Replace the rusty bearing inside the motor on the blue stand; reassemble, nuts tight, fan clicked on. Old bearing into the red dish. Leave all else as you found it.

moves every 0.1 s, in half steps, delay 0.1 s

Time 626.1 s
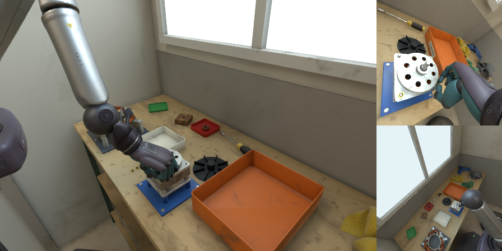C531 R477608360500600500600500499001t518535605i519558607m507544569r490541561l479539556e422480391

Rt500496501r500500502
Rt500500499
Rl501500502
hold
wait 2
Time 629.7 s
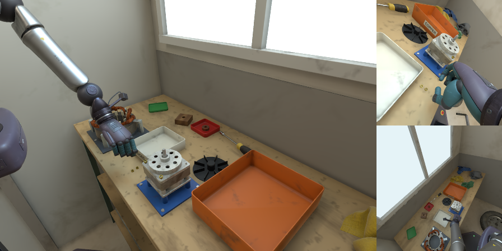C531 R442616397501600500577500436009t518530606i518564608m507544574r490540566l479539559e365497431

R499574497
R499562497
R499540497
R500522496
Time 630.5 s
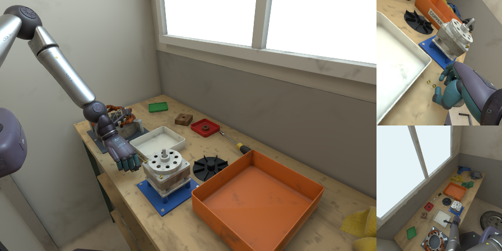C531 R442630397500600500577500436009t518530606i518564608m507544574r490540566l479539559e369510436

hold
hold
R502498496
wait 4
R499510497500494500500
R499522497500488500500
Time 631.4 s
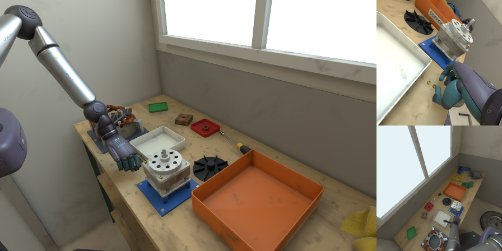C531 R442630397500600500577500436009t518530606i518564608m507544574r490540566l479539559e369510436

R499530497499486502500
R499528497499488502500
R499520497
hold
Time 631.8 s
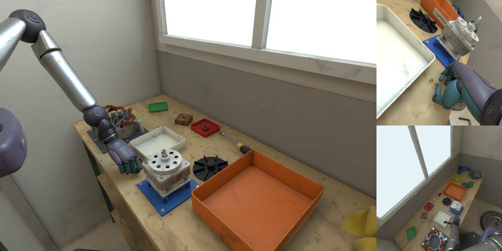C531 R442634397500600499581500441009t518530606i518564608m507544574r490540566l479539559e371513437

hold
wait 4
R501502498
hold
R501504498
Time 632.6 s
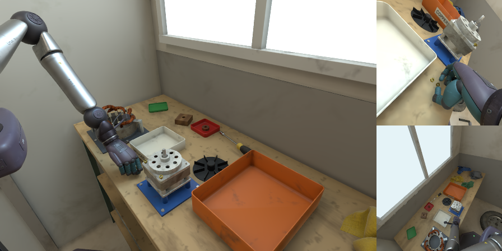C531 R442635397500600499581500442009t518530606i518564608m507544574r490540566l479539559e371514437

hold
R499504497
hold
R499504497
hold
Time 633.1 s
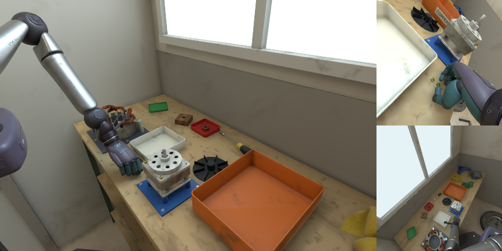C531 R442636397500600499581500442009t518530606i518563608m507544574r490540566l479539559e371514437

R499500497
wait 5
Rt500503500i500496500
Rt500505500i501495500
hold
R500500500i501495500
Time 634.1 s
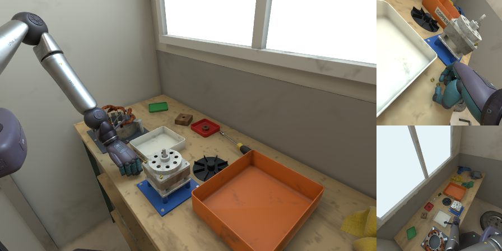C531 R442636397500600499581500442006t518532606i518562608m507544574r490540566l479539559e371514437

Rt500502500i500495500
hold
Rt500499499i500500499
Rt500501498i500498498m500500498r500500498l500500498
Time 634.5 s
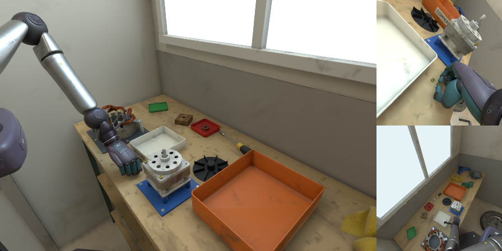C531 R442636397500600499581500442000t518535607i519556608m507544574r490540566l479539559e371514437

Rt500502498m500500497r500500497
Rt500503499i500497499l500500497
Rm500500497r500500497
Rt500503499m500500497r500500497l501501498
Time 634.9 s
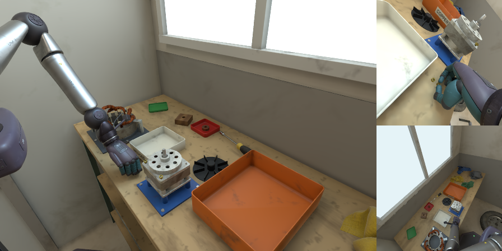C531 R442636397500600499581500442000t518535605i519556607m507544571r490540564l479539557e371515437

Ri501496499m500500497l501501498
Rm500500497r500500497l500501498
hold
Rt500504499m500500497r500501498l500500498
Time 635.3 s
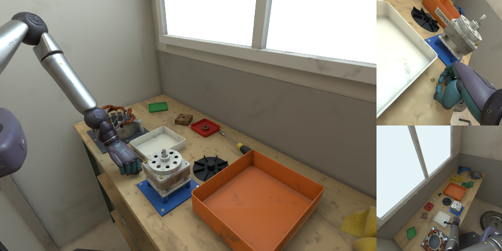C531 R442636397500600499581500442000t517535606i519556608m507544568r490540561l479540555e371514437

R499498497
R499496497
R499492497t501504499i500496498m500501499r500501498l500501499
R499486497
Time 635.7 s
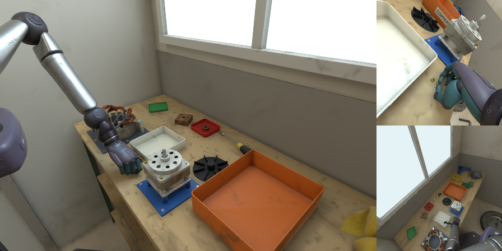C531 R442636397500600499581500442000t517535606i519556608m507544565r490541559l479540553e371514437

R499480497
R500476496
R502458496
R501434498
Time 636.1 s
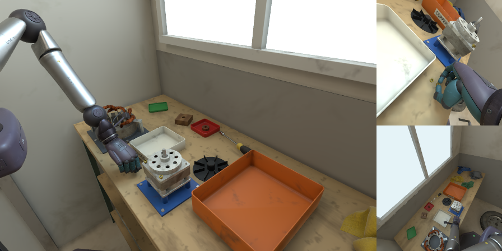C531 R442633397500600499581500442000t518535607i519555608m507545564r490542557l478541552e371512437

R501398498
R499364497
R504340495502496501500
R508328493502488501500
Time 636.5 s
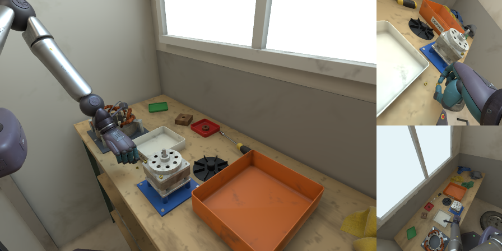C531 R442621397500600499581500442000t518535607i519555608m507545564r490542557l478541552e367500433

R530342483502462501500
R552366473500430500500
R571408464500406500500
R581446462501396498500e639396368
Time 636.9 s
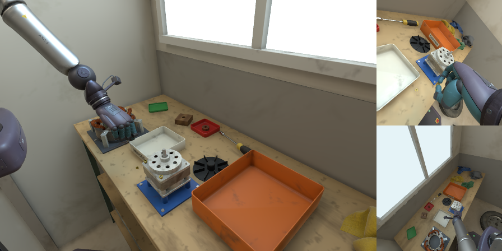C531 R445597396499600500589501455000t518535607i519555608m507545564r490542557l478541552e364478418

R581474462501396498500e651430382
R577488467503396499500e646460391
R573496470503398499500e639478396
R576498469503394499500e636496404
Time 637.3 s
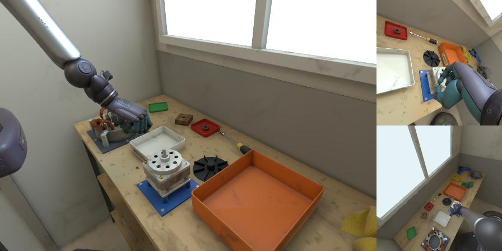C531 R458590390500600499600500506000t518535607i519555608m507545564r490542557l478541552e385464399

R582498465503388499500e636516419
R589498459502378501500e638540438
R593502455501372503500
R593504450500368504500
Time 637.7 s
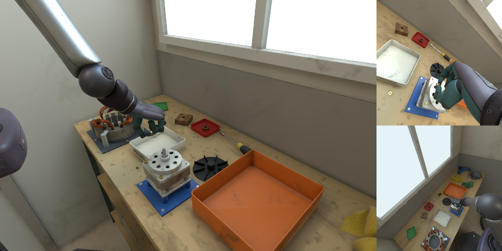C531 R469590387501600500585499553000t518535607i519555608m507545564r490542557l478541552e405465386

R594504448498366504500
R591510449498370504500
R582524454498380504500
R566544462501404503500
